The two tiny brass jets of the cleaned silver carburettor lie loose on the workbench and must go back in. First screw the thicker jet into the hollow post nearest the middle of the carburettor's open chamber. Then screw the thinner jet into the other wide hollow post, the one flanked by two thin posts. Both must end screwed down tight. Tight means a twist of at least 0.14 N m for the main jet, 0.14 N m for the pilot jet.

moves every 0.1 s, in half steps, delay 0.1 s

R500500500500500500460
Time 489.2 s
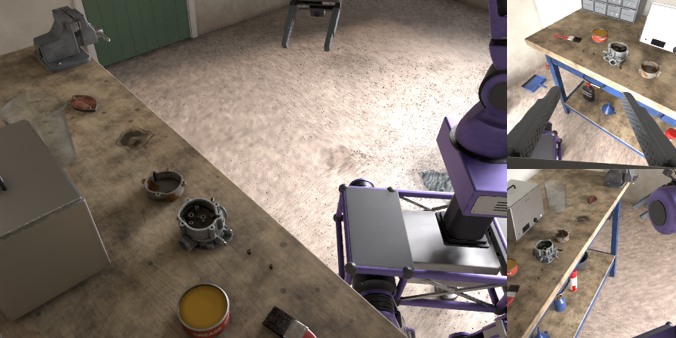C543 R527605458474550417406507533080e608536465

R494490485501496512460
R487474460501488533460
R478460431504476554460
R471452410506468570471
R464450398504460579500
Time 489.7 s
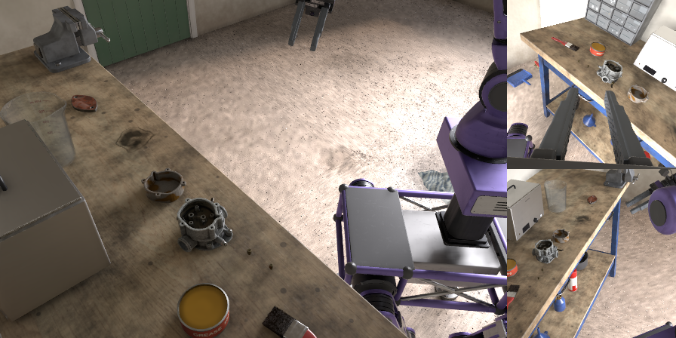C543 R522598445471543414406471518020e611535461

R461452396503454583500
R455460406499450584500
R453466414497448583500
R452482425495448583500
R451500429493450584500
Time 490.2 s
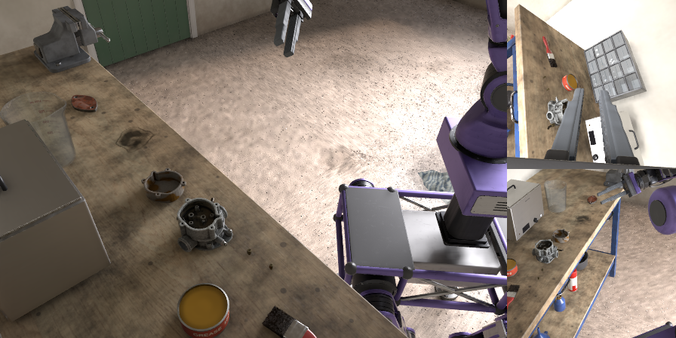C543 R510588420487525404454413483020e598540463

R454524433495450583500
R456544434499452584500
R460560433501454584500
R466572434505454583500
R473578437509454584500
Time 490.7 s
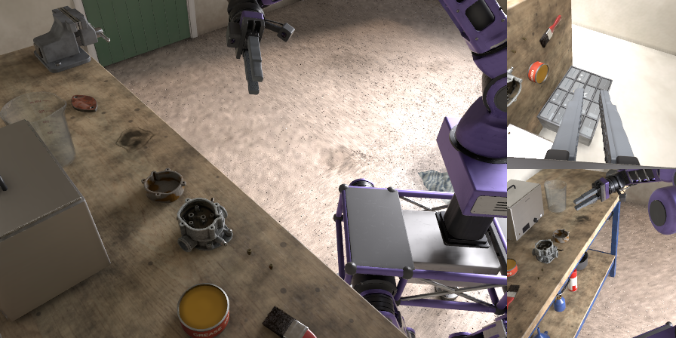C543 R499600402513526404537409481020e574557464

R480580439512456588500
R483574444514456585500
R485566452516456585500
R483560461518456584500
R482552467520454584500
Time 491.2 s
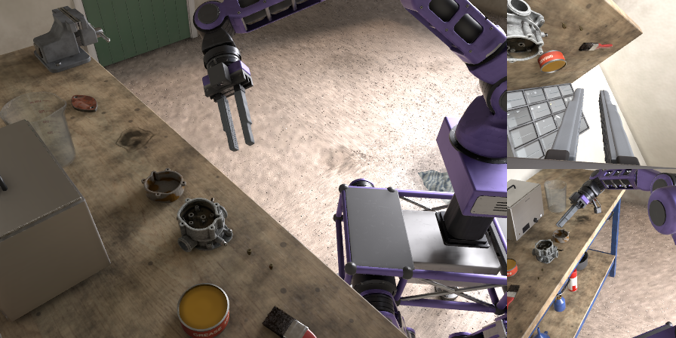C543 R494621387519556420597475505020e566565454

R481546474523452581500
R479538480525452580500
R476530487527450580500
R475526491530448577500
R474522496534446574500e531466464
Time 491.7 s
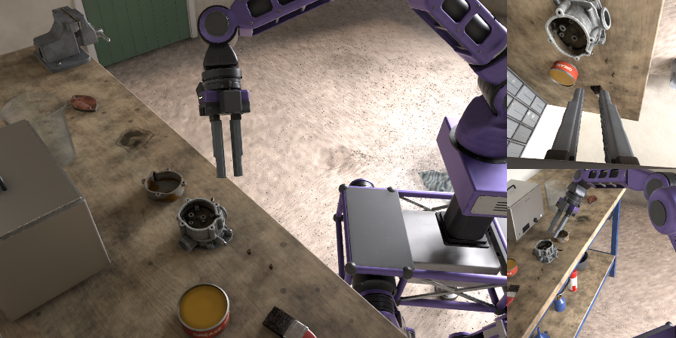C543 R488631382499582443577536552020e569560446

R475516500537446571500
R476510502539446569500
R478506503540444567500
R481504505544442566500
R482500504546442563500
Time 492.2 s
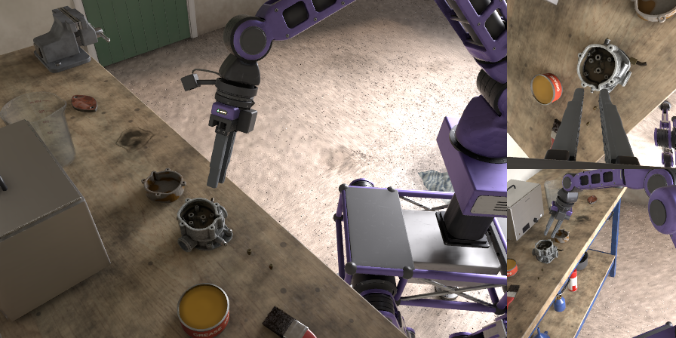C543 R483633383470589466518540590020e579551439

R488498501544444557500
R494498499541448552500
R500496498534458541500e528482498
R503496497525468529500
R502500500514482517500e509494504
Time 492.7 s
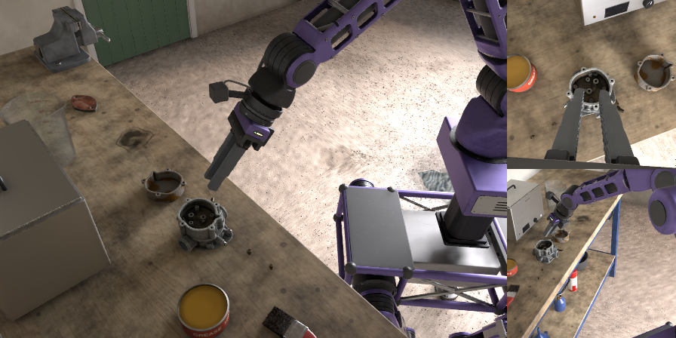C543 R481632383445580477466504594020e587545436

R501500498506492507500
hold
hold
R500504500500502500497
R496516499
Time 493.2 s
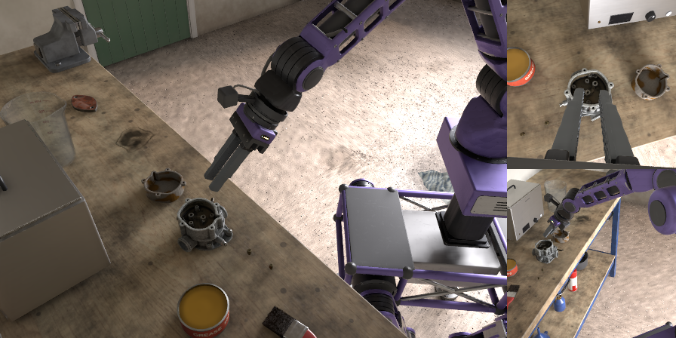C543 R482633383443579477463500593020e587545436

R490532494500500500500
R485548489500498500500
R482558486500496500500
R485550487
R488538493
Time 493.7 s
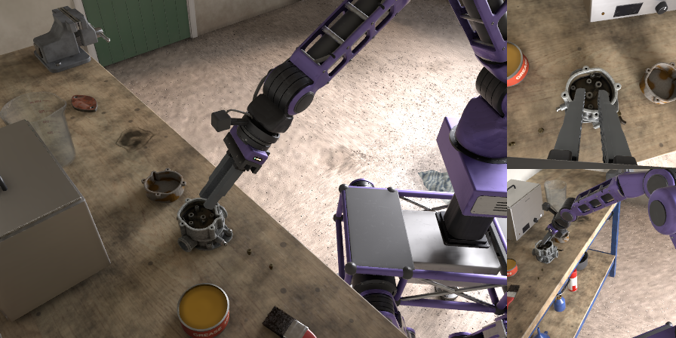C543 R478645380443579476461500592017e580550433

R493526496
R493524497
R495520497
R495518497
R498512499
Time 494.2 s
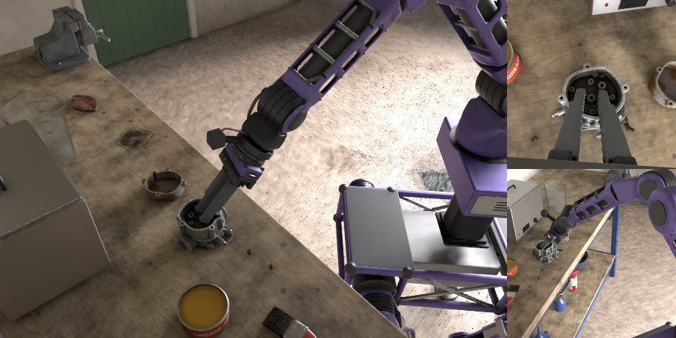C543 R476651379443579476461500592017e577554431

hold
hold
R498504500500500500483
hold
hold
hold
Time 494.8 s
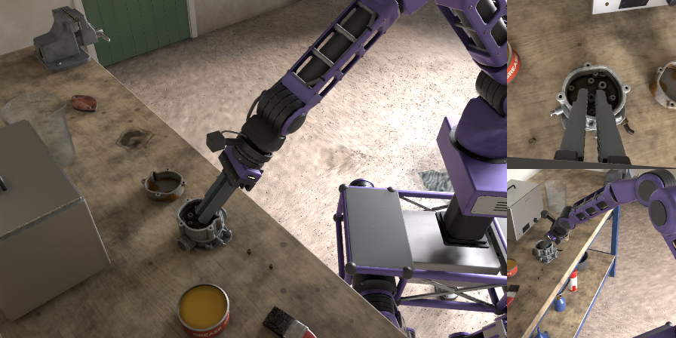C543 R476651379443578476461500592010e577554431

R505500505501498498500
R516494515501496498500
R529492528500494500500e512482542
R539492536500490500500e516478560
R534494531500488502500e513482555
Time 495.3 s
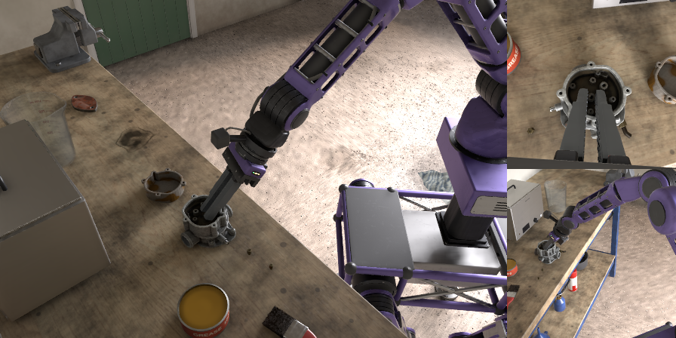C543 R481651383445579474458500591010e579551439

R521502520
R510506508
hold
R503504503500500498500
hold
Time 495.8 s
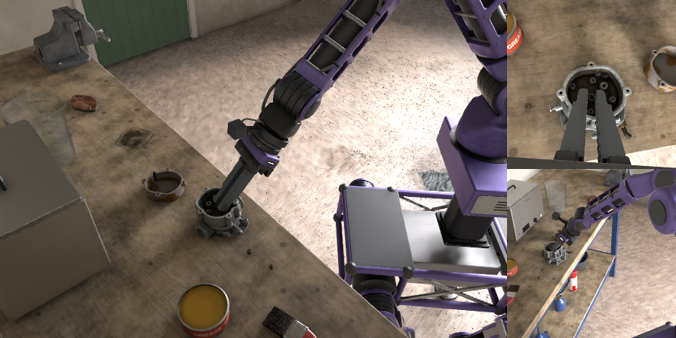C543 R484651386445578471454500589010e580550443

hold
hold
R500504502502500500510
R500504502502500500507
hold
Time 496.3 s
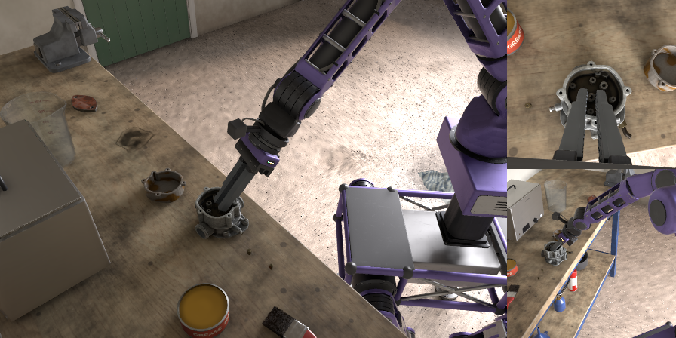C543 R485651387445579472453500588020e580550442

hold
R502490501
R505472503
R508456500497506495500
R511452495491516488500
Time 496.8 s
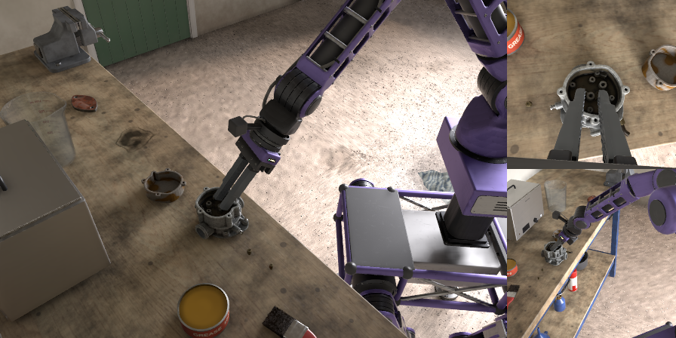C543 R485647387445579472454500589017e582548445

R515464486484536475500
R518484473476560460500
R520500464474576451500
R522504464476584450500
R522504464481588455500
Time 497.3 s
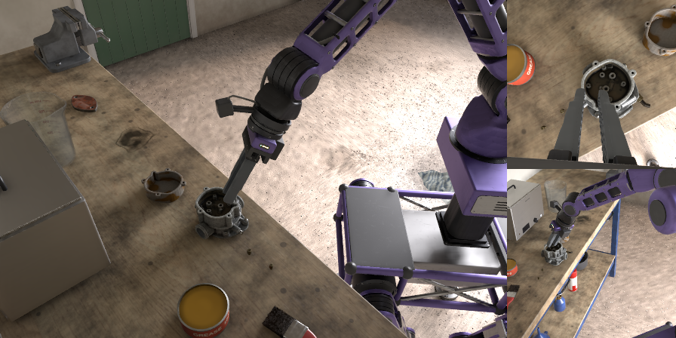C543 R490642381461590479505525597017e580550438

R522504462486592456500
R522506462490594459500
R520510464497594462500
R521522468501588467500
R518538473504574474500
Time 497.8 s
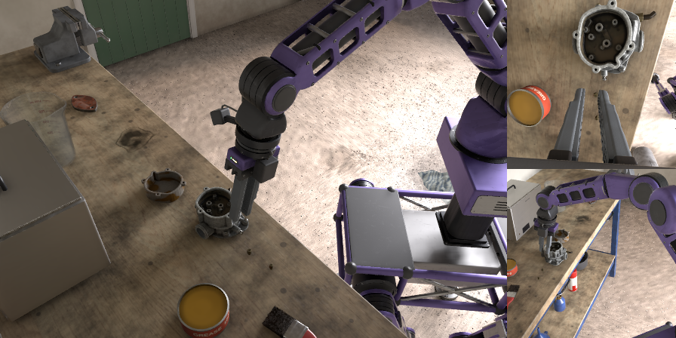C543 R496644371488599493583514553017e573560422

R514546480506556482500
R511548485506542488500
R506534492504528493500
R503516497
R500504500
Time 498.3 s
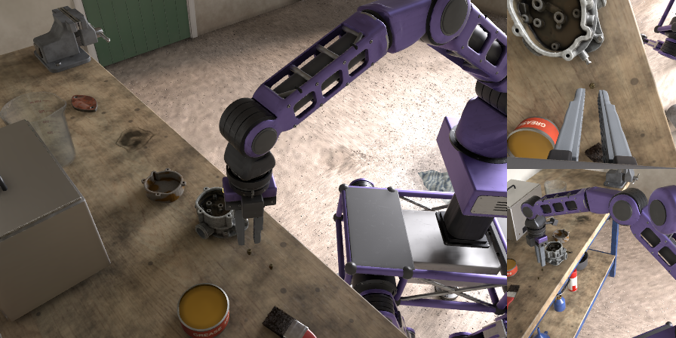C543 R499654367500600500599500515017e569568414

hold
hold
R500512500
R500524500500496500500
R500526500
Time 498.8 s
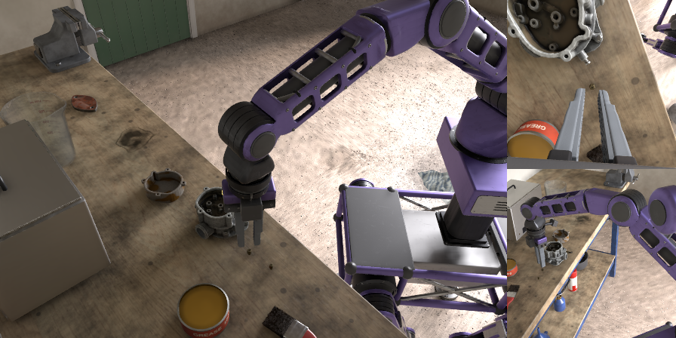C543 R499656367500600500599500515017e568569414

R500522500
R500520500
R500520500
hold
hold
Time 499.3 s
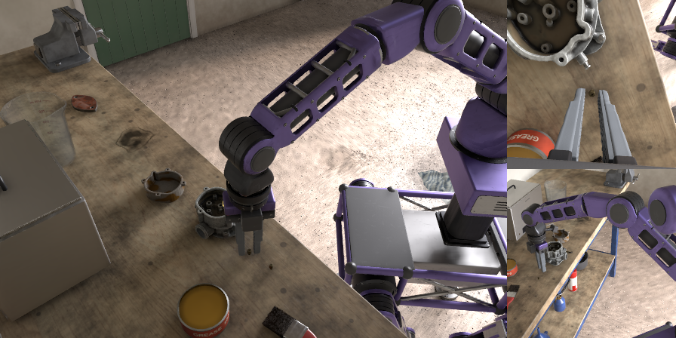C543 R499662367500600500599500516017e568571414

hold
R500500500
R500500500500500500483
hold
hold
hold
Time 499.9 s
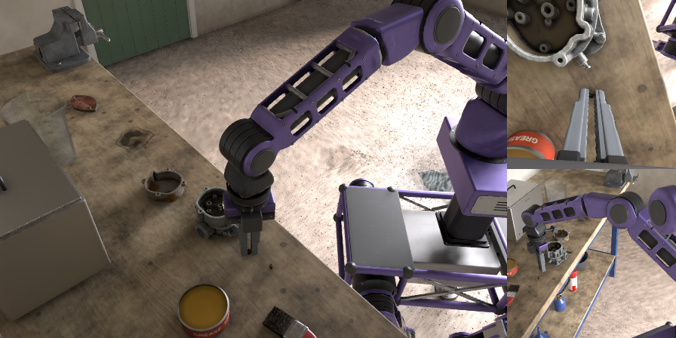C543 R499661367500600500599500516007e568571414

R500496500500496500500
R500478500500482498500
R500456500500466498500
R499432504500444500500
R496420509500426500500
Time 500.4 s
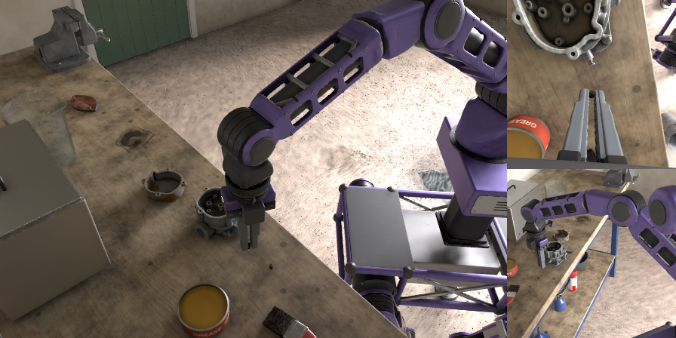C543 R499653367500600500591500541007e568568416

R483432524500412498500
R471462542501402498500
R464484556501396498500
R461496561501396498500
R459502561500400498500
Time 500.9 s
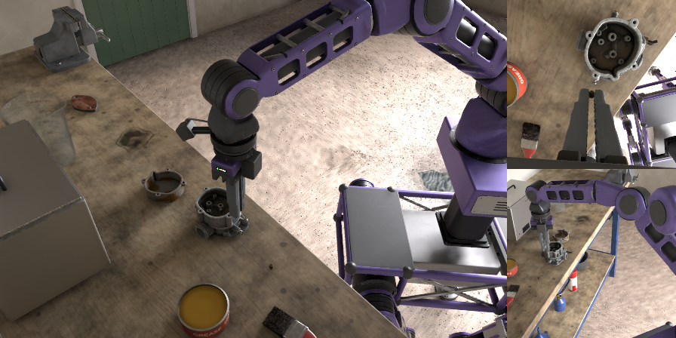C543 R491642378500600500524500597007e564570425

R463506554500408500500
R476512536500430500500
R488518519500454500500
R496516507500476500500
hold
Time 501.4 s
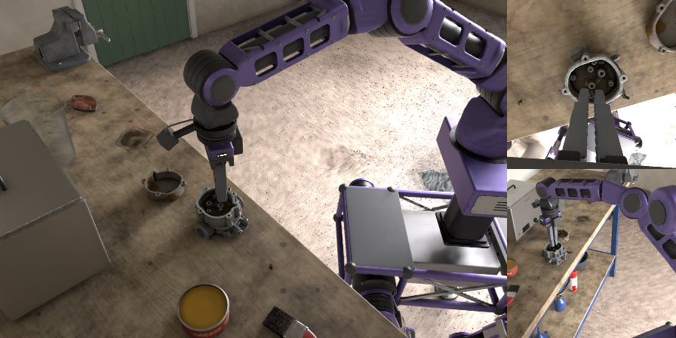C543 R485646387500600500469500595007e561573431

hold
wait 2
R500510498
R499518496
R499518496
R500512498
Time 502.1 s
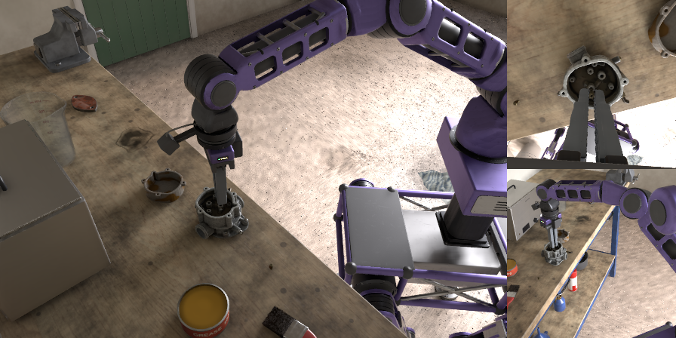C543 R485648386500600500468500595007e560574431

R500508500
R500506500
hold
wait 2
R498504500
R499504502
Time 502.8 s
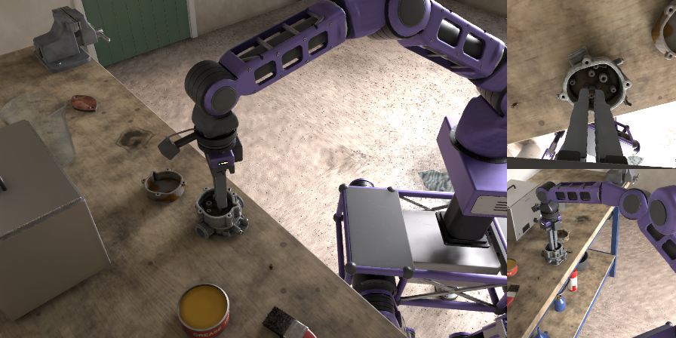C543 R485649386500600500468500595007e560574431

hold
R499504502
hold
R499500502
hold
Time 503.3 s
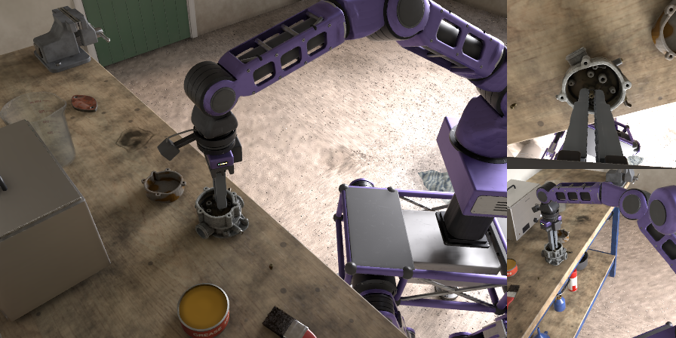C543 R485650386500600499469501595007e560574431

hold
hold
R498500500502522500500
R500500500502548501500
R501502498500576502500
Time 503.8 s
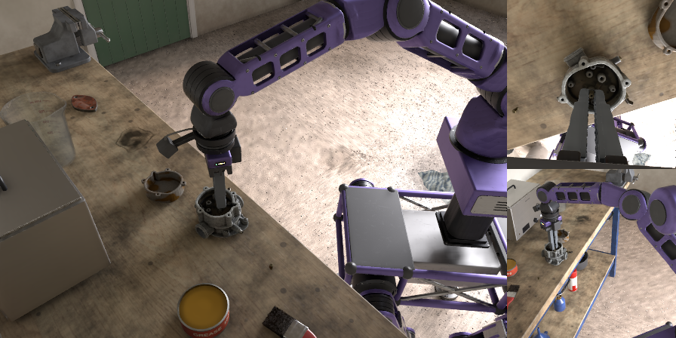C543 R485650387500600500485500599007e560574430

R501502498499598502500
R503502495500606500500
R503502495500608500500
R501502496500608500500
R501502498500608502500
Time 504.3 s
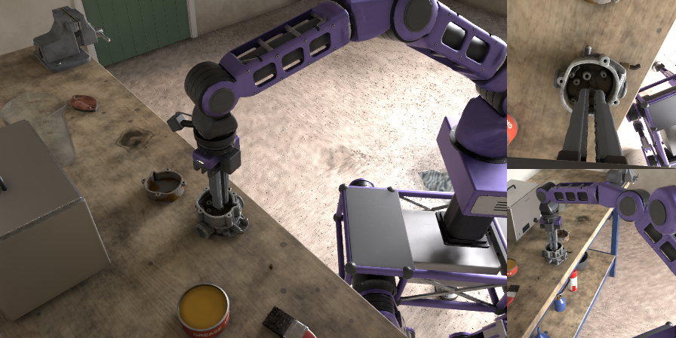C543 R485650386500600500579500561007e562573426

R501502498500608502500
R501502498498608500500
R501502498498608500500
R501502498500608500500
R501502498500608500500
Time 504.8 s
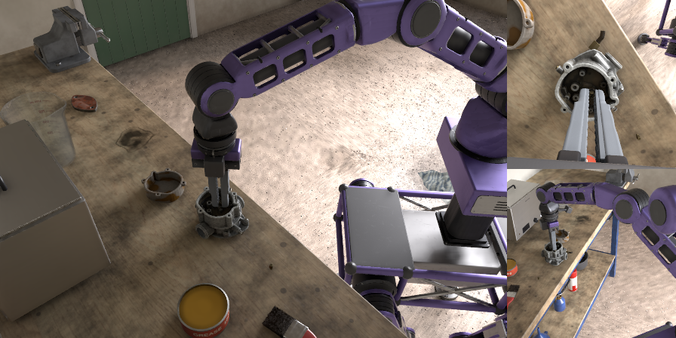C543 R485650386500600500597500475007e564572422

R501502498500608500500
R501502498499608502500
R501502498499608502500
R500502498498608500500
R500502500500608500500
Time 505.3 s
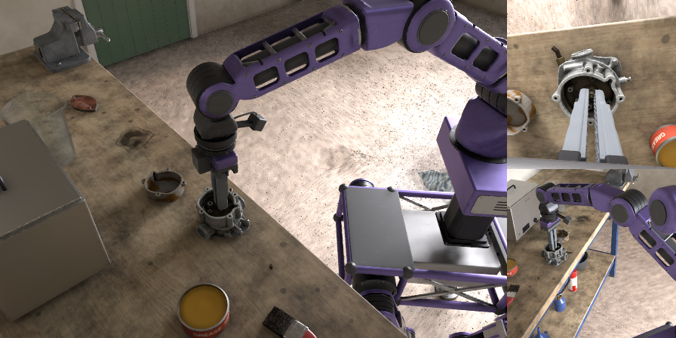C543 R485650386500600500530500404007e566572417

R500502498500608502500
R500502498500608502500
R500502498499608502500
R500502500499608502500
R500502500500608502500
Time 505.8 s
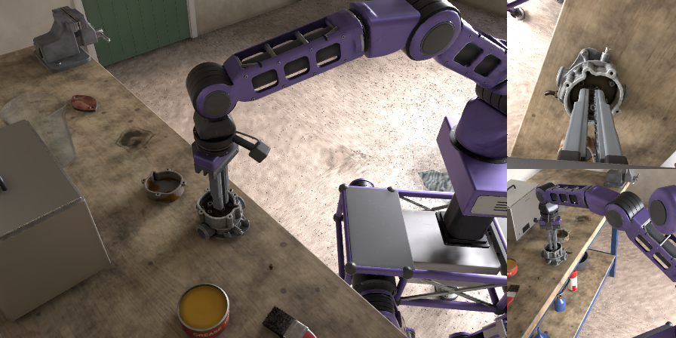C543 R485650386500600500427500431007e567572413

R500502500500608502500
R501502498500608502500
R501502498499608502500
R501502498500608502500
R500502500500608502500
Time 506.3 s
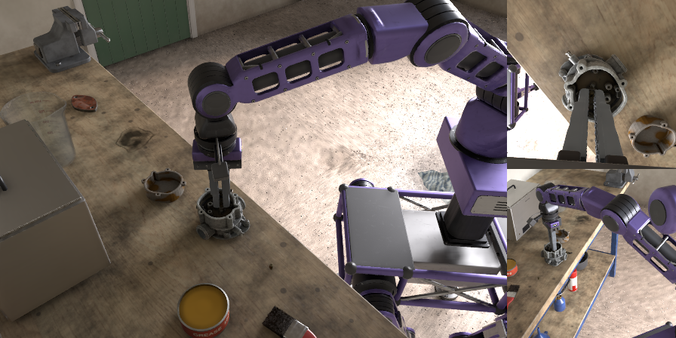C543 R485650386500600500401500515007e569573409

R501502498500608502500e507510478
R501500498499610502500
R501500498500610502500
R500498500500600500500
R500498500500562500500
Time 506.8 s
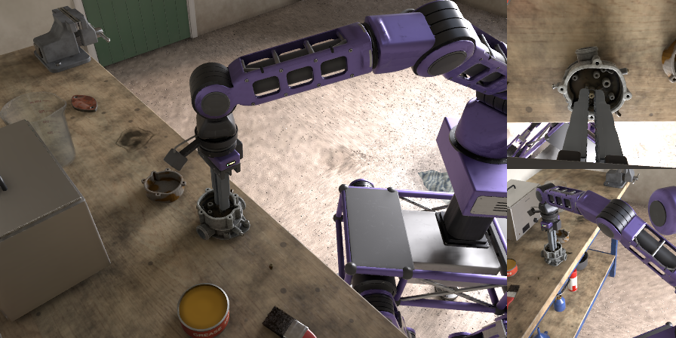C543 R485650386500600500464500593007e570575404

R500498500500524502500
hold
hold
R500498500500500498510
R500498500500500500506
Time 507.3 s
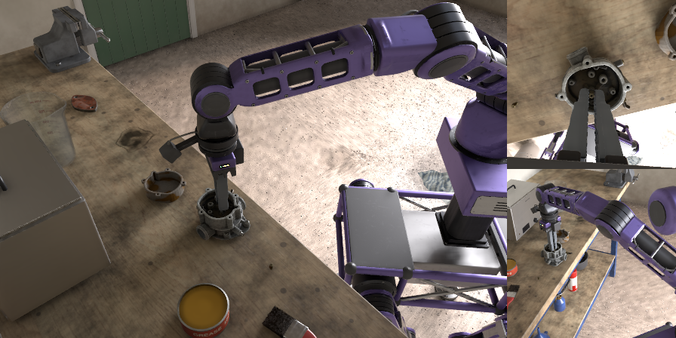C543 R485650386500600500468500595012e570575403

hold
hold
R500502500500496500500
R500502500500476498500
R500502500500452498500
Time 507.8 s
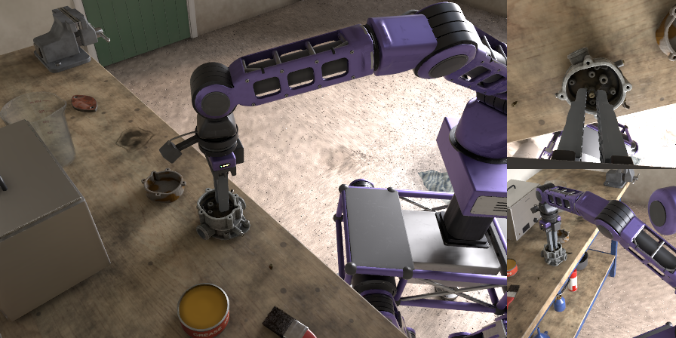C543 R485650386500600500461500592013e570575404

R498502500500424500500
R500500500500404500500
R500500500501394498500
R500500500501392498500
R498500500500392498500
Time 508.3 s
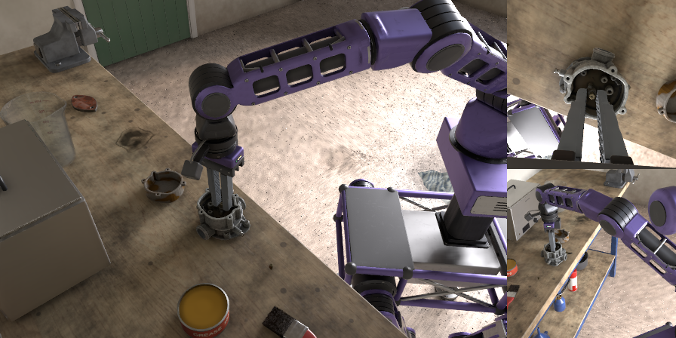C543 R485650386500600500405500530013e569574407

R500500502500392498500
R500500500500392500500
R500500500500392500500
R499500502500392498500
R498500500500390498500
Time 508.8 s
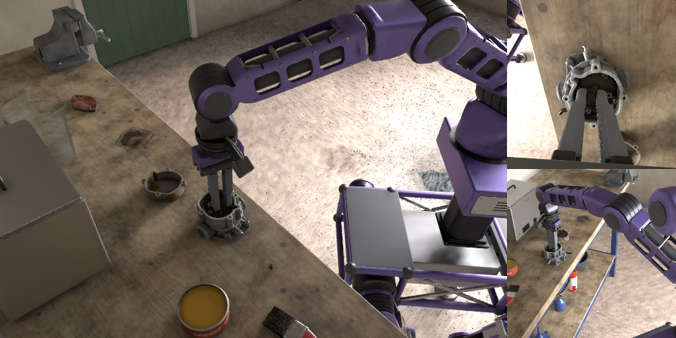C543 R485650386500600500431500428013e568572412

R500498500501392498500
R500498500502392500500
R500500502500392498500
R500500502500392498500
R498500500500392498500
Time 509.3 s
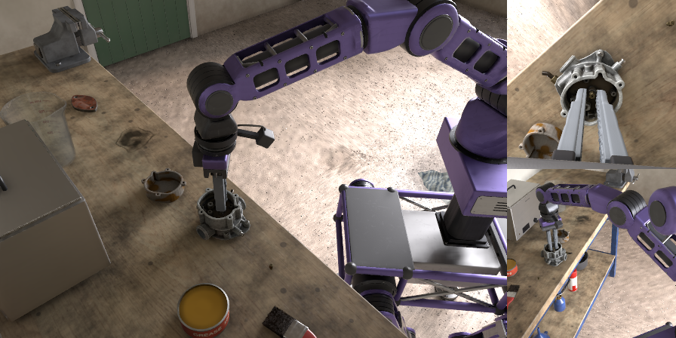C543 R485650386500600500515500401013e566572417

R500500500502392500500
R500502500502392500500
R500500500500392498500
R498500500500392498500
R500500502500392500500
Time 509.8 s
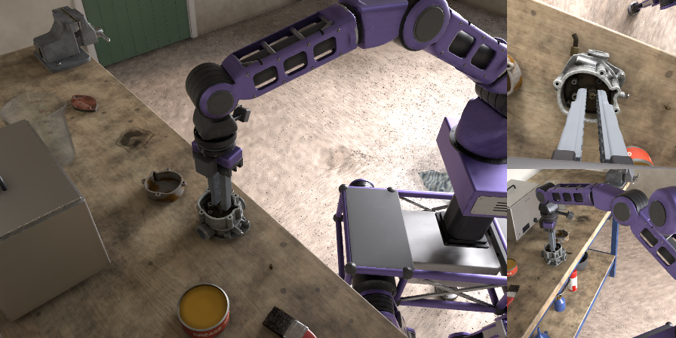C543 R485650386500600500592500460013e564572422

R500500500502392500500
R498500500501392498500
R500500500501390498500
R500500502500390498500
R500500500500392498500
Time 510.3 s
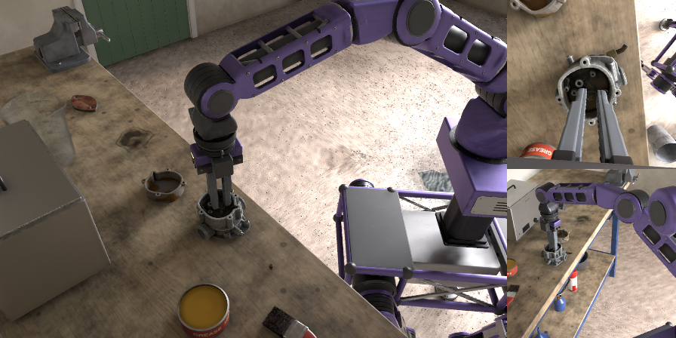C543 R485650386500600500582500557013e562573426

R498502500500392498500
R500500500500392500500
R500500502500392500500
R500500500501392498500
R500500500501398498500
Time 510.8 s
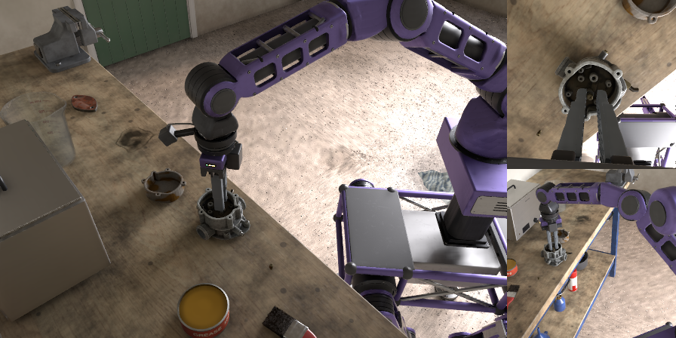C543 R485650386500600500496500600013e560575430

R500500500500436500500
R500500502
R500500500500496500500
hold
hold
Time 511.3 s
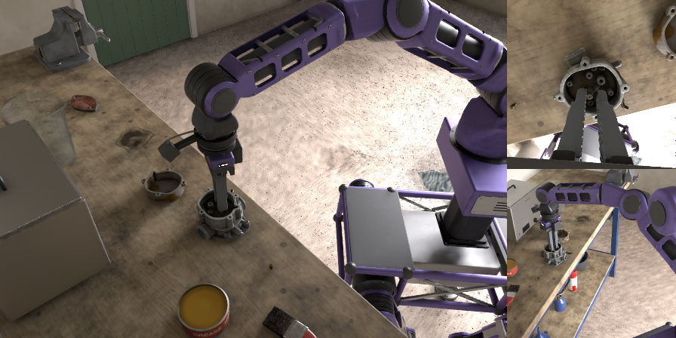C543 R485650386500600500467500595013e560575431

R500500500500502500487
hold
hold
hold
R499500502500504500500
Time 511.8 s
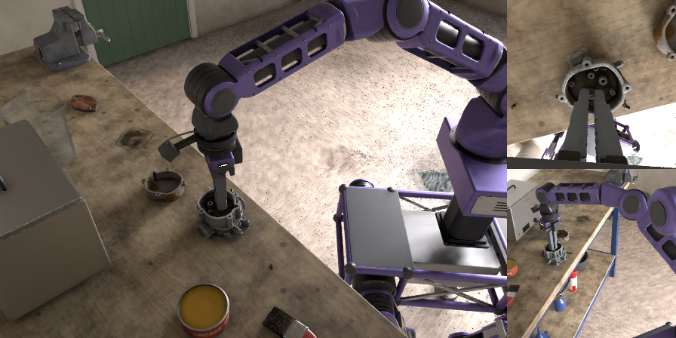C543 R485650386500600500468500595007e560575431

R500502502500522500500
R500502500500546500500
R502504500500576500500
R501504498500598502500
R501506498500606502500
